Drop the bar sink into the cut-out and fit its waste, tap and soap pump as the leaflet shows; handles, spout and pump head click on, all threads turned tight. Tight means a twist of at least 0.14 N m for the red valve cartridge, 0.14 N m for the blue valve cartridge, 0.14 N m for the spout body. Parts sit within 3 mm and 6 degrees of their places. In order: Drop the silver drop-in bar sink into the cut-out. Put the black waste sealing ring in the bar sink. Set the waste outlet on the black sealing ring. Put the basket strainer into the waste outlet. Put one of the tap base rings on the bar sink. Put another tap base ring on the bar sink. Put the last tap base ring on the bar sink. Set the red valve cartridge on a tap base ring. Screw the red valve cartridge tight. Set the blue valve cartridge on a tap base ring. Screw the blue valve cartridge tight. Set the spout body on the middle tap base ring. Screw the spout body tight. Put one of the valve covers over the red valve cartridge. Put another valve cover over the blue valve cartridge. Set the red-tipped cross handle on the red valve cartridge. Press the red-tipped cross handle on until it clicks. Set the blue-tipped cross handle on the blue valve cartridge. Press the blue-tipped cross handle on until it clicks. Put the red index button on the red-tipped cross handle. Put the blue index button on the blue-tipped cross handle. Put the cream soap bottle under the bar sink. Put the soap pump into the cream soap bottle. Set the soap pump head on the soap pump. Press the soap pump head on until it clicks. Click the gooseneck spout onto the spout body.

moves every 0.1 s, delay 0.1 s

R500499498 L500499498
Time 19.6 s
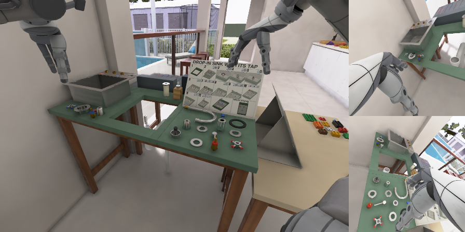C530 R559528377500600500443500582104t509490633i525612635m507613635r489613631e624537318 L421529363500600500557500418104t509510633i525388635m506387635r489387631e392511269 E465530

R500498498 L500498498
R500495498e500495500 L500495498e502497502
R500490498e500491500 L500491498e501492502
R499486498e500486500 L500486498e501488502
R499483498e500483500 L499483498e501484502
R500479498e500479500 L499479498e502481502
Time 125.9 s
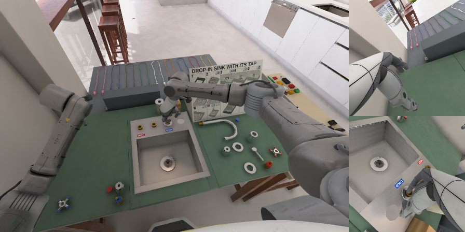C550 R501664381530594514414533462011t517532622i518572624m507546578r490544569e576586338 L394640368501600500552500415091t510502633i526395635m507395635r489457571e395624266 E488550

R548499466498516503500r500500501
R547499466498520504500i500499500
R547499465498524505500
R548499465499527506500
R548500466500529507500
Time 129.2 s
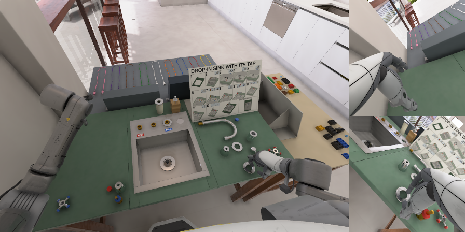C550 R591671315500600500454500589011t517532622i518570624m507547580r489543571e649578232 L393639369500600500552500415091t510502633i526395635m507395635r489457571e394624267 E488550

R499515499
R499511499
R499506499
R500502498
hold
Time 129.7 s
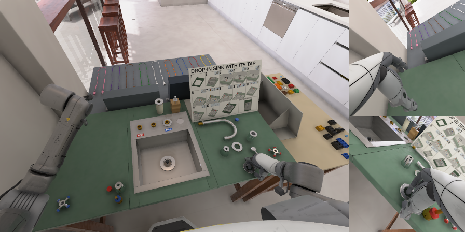C550 R590677315500600501453499589010t517532622i518569623m507547580r489543571e647584232 L393639369500600500552500415091t510502633i526395635m507395635r489457571e394624267 E488550

hold
Rt500503500i500498501
Rt500504500i500496501
hold
Rt501504500i501496500
Rt501504500i501496500
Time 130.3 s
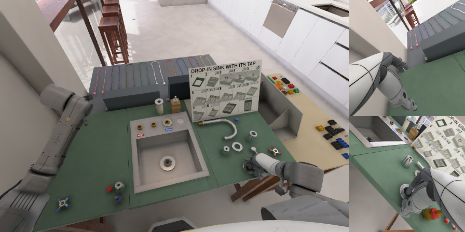C550 R590677315500600501453499589006t517535622i518567623m507547580r489543571e647584231 L393640369500600500552500415091t510502633i526395635m507395635r489457571e394624267 E488550

Rt501504500
Rt500499500i500496501
Ri500497501
Ri500497501
Ri500496501
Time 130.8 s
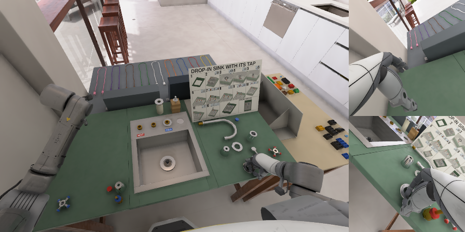C550 R590677315500600501453499589002t517536622i519563623m507547580r489543571e647584232 L393640369500600500552500415091t510502633i526395635m507395635r489457571e394624267 E488550

Ri500496501
Ri500496501
Rt500503499i500499499
Rt501508498i501495497m500500498r500500497
Rt501513496i502491495m500500496
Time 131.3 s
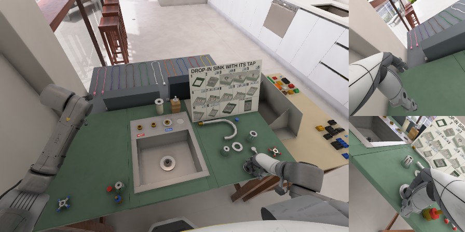C550 R590677315500600501454499589002t517536622i519560623m507547580r489543571e648584232 L393640369500600500552500415091t510502633i526395635m507395635r489457571e394624267 E488550

Rt501512496i502490495r500500497
Rt501511496m500500497r500500497
R500500498t501511496m500500497r500500497
R500499498t501511496m500500497r500500497
Rt501511496m500500497r500501497
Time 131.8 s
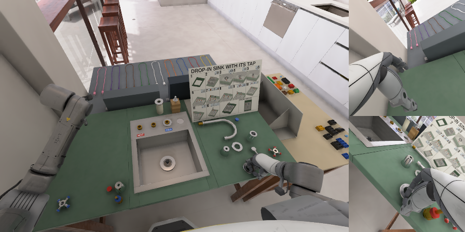C550 R590677315500600500454500589000t518538621i520560622m507547574r489544566e647584232 L393640369500600500552500415091t510502633i526395635m507395635r489457571e394624267 E488550

Rt501511496m500500497r500501497
Rt501511496m500500497r500501497
Rt501511496m500500497r500501497
Rt501511496m500501497
Rt501511496r500501499
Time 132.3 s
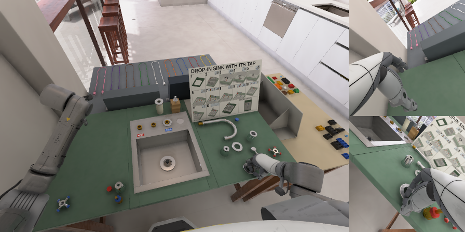C550 R590677315500600500454500589000t518538621i520560622m507547570r489545561e647583231 L393639369500600500552500415091t510502633i526395635m507395635r489457571e394624267 E488550

R500496499t501511496r500501499
R500490499t501511496
R498479500t501511496
R496467502499498500500t501511496
R489463509499495499500t501511496
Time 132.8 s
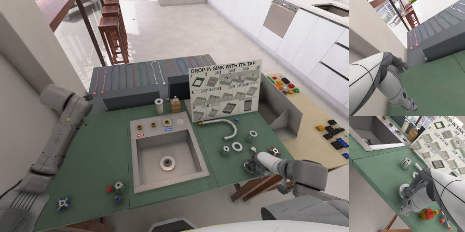C550 R590671315500600500453500588000t518538621i520560622m507548568r489546560e649580232 L393639369500600500552500415091t510502633i526395635m507395635r489457571e393624267 E488550

R477468521499493499500t501511496
R466477531498492499500t501511496
R461486536498490499500t501511496
R461493537498488499500t501511496
R460496536498485498500t501511496
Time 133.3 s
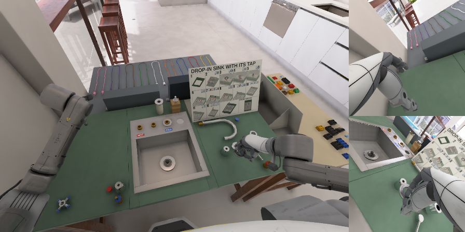C550 R575659329503600497441504580000t518538621i520560622m507548568r489546560e651572254 L393640369500600500552500415091t510502633i526395635m507395635r489457571e394624267 E488550

R459497536497483498500t501511496
R459498537497481498500t501511496
R458498537497479497500t501511496
R458497537498477496500t501511496
R457497536498475496500t501511496
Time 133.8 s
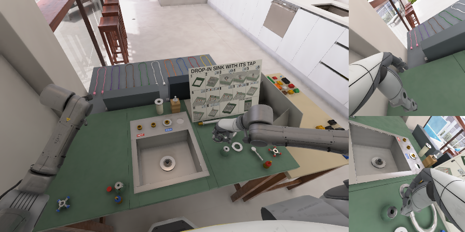C550 R555660348510599493417512555000t518538621i520560622m507548568r489546560e641578287 L393639368500600500552500415091t510502633i526395635m507395635r489457571e394624267 E488550

R455497534498474495500t501511496
R454497532499474495500t501511496
R453497530499474495500t501511496
R452497528500475495500t501511496
R451497525500476495500t501511496
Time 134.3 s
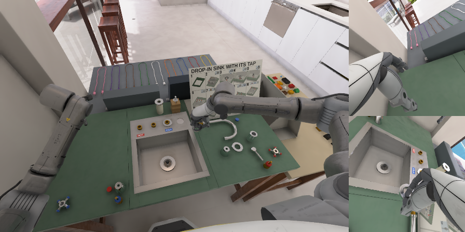C550 R531659366522598497403522510000t518538621i520560622m507548568r489546560e618581317 L393639368500600500552500415091t510502633i526395635m507395635r489457571e394624266 E488550

R451498522501478495500t501511496
R449498519501480496500t501511496
R448499515501482496500t501511496
R447499511502484497500t501511496
R447499508502486497500t501511496
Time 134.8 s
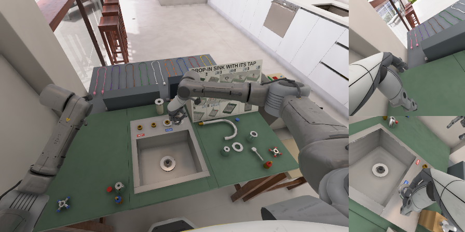C550 R505659377529595507408530474000t518538621i520560622m507548568r489546560e588583336 L393640368500600500552500415091t510502633i526395635m507395635r489457571e394624266 E488550

R447499507502489498500t501511496
R448502506502491498500t501511496
R450508505501492499500t501511496
R462514503501494500500t501511496
R481517501501497500500t501511496
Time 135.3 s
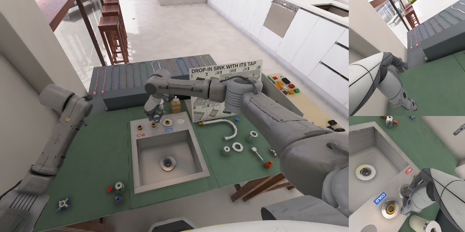C550 R478662382530594514416533457000t518538621i520560622m507548568r489546560e556584341 L393640368500600500552500415091t510502633i526395635m507395635r489457571e394624266 E488550

R496514500501499500500t501511496
Rt501511496
Rt501511496
Rt501511496
Rt501511496
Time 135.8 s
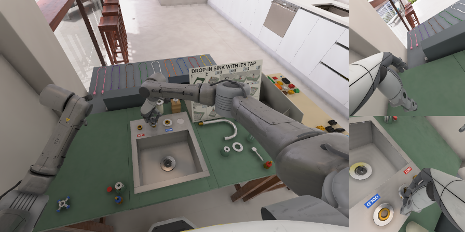C550 R474666382530594515417534456000t518538621i520560622m507548568r489546560e547587340 L393639368500600500552500415091t510502633i526395635m507395635r489457571e394624266 E488550

Rt501511496
Rt501511496
R503499499t501511496
Rt501511496
Rt501511496
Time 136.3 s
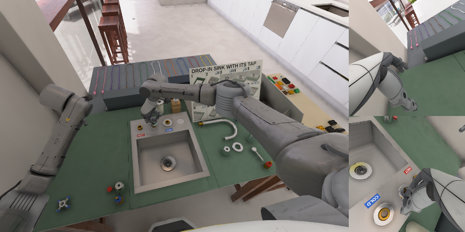C550 R475667382530594515417534456000t518538621i520560622m507548568r489546560e548587340 L393640368500600500552500415091t510502633i526395635m507395635r489457571e394624266 E488550

Rt501511496
Rt501511496
Rt501511496
R501503498t501511496
R500507497t501511496
R500509497t501511496
R500508498t501511496
R501508498t501511496
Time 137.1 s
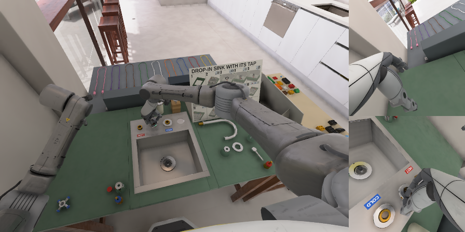C550 R475669382530594515417534456000t518538621i520560622m507548568r489546560e547588339 L393640368500600500552500415091t510502633i526395635m507395635r489457571e394624266 E488550

R501506498t501511496
R502503499t501511496
Rt501511496
R503500500t501511496
Rt501511496
